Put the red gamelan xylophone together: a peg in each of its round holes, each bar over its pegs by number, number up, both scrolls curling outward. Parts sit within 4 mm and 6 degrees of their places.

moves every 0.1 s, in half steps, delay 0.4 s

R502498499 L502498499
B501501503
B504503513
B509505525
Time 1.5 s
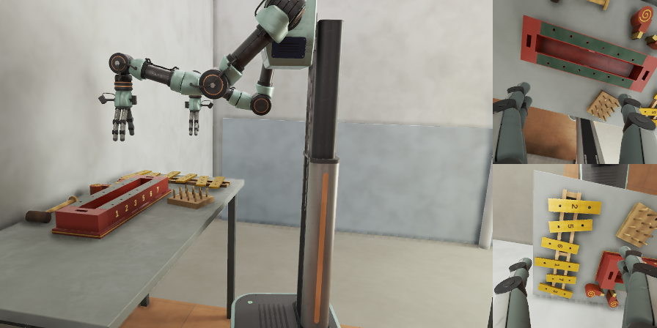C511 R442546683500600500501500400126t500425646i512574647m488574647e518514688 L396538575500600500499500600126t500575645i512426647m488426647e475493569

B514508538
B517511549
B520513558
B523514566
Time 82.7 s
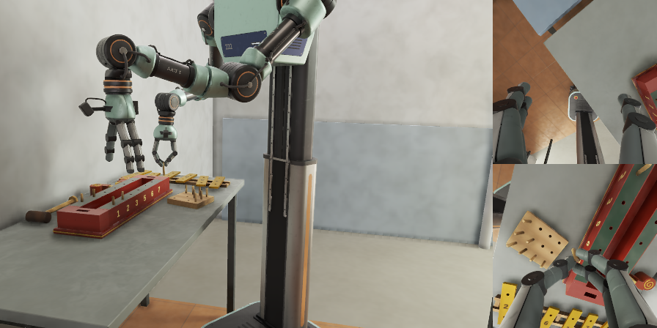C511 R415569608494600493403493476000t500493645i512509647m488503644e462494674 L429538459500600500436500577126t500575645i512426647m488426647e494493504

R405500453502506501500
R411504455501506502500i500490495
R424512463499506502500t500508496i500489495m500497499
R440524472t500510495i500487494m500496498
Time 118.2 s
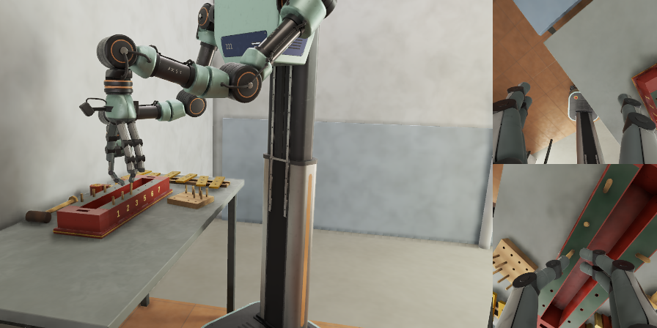C511 R394580578519598498408517466015t500483646i512515647m488515647e446512626 L429538459500600500436500577126t500575645i512426647m488426647e494493504

hold
R501510502
R503514503
hold
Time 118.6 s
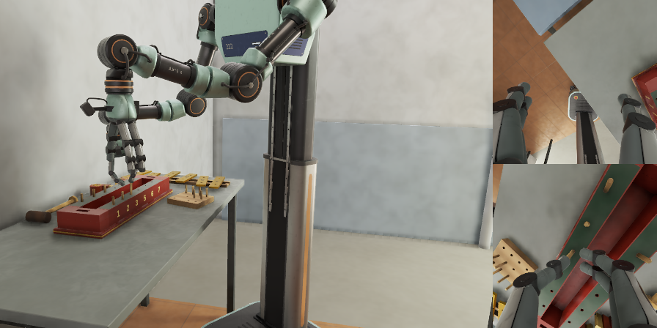C511 R394580578519598498408517466014t500484645i512515647m488515647e446512626 L430538459500600500436500577126t500575645i512426647m488426647e494493504

hold
hold
Rt500498502
hold
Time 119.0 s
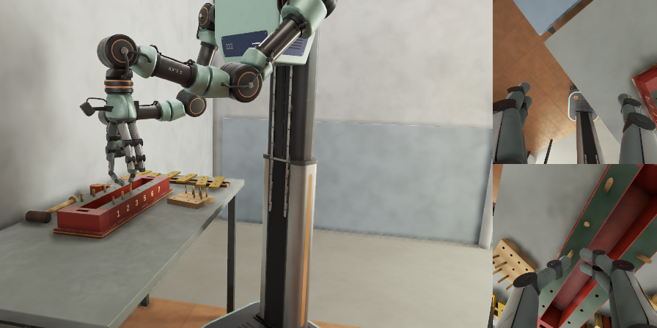C511 R394580578519598498408517466012t500486644i512515647m488515647e446512626 L430538459500600500436500577126t500575645i512426647m488426647e494493504

R503516503
R505518506t500497502
R505518506
Rt500496503
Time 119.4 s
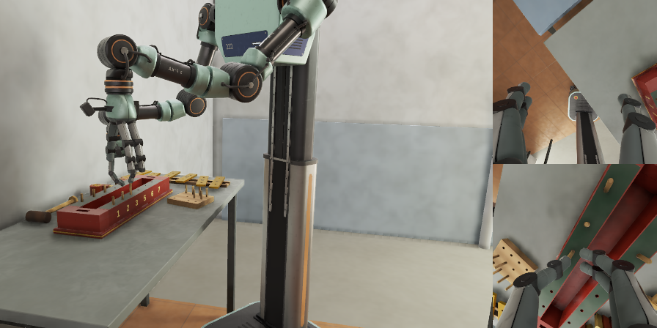C511 R394580578519598498408517466012t500486645i512515647m488515647e446512626 L430538459500600500436500577126t500575645i512426647m488426647e494493504

hold
hold
R505520506t500495503
R507524506
Rt500495503
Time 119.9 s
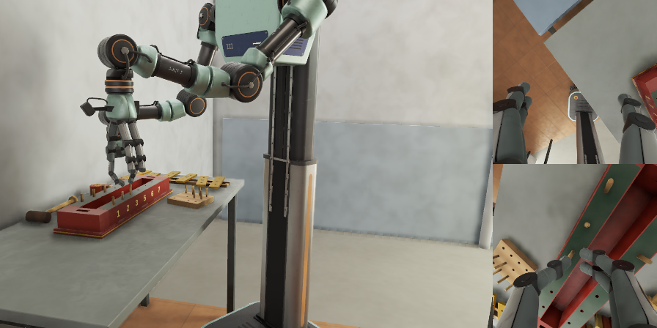C511 R394580578519598498408517466012t500486645i512515647m488515647e446512626 L430538459500600500436500577126t500575645i512426647m488426647e494493504

Rt500495503
Rt500495503
Rt500495503
Rt500495503
R502524509
